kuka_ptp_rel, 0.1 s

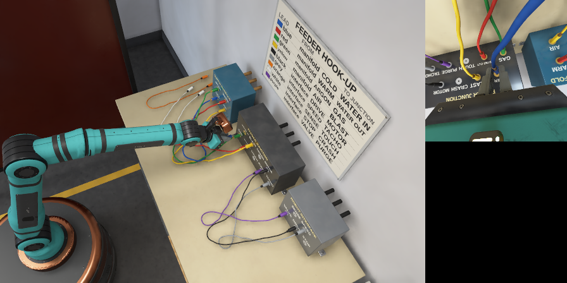R joints 18 15 93 14 23 -16, 929 -262 129, 75 -15 -65, 20 98 1, 13. Camera 374 -826 1352, 34 40 -85, 79 -62 3

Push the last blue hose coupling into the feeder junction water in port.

PTP_REL {A1 -0.06, A2 0.07, A3 -0.11, A4 -0.78, A5 -0.09, A6 0.88}
GRIP(0.3)
